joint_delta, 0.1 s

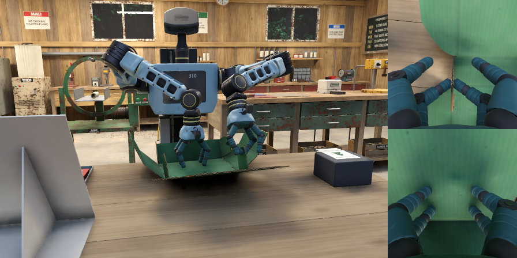R joints 113 11 -126 94 -66 59 -25, 446 -21 17, 0 0 -100, 9 -100 0, 57, tips 19 -38 131, 19 35 131, -19 35 131, -19 -37 131. L joints 107 32 -113 96 -104 65 -16, 585 126 85, 46 3 -89, 9 -100 1, 57, tips 19 37 131, 19 -36 131, -19 -7 125, -19 7 125. Torso joints 603. Base. Camera 1435 -177 334, -97 16 -20, 17 99 -1

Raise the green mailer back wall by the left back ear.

R486498489498490485501502t500501501i500502500m500503501r500496501 L530529476625412513616501i500500500m500512493r500489494 T499 B500500500
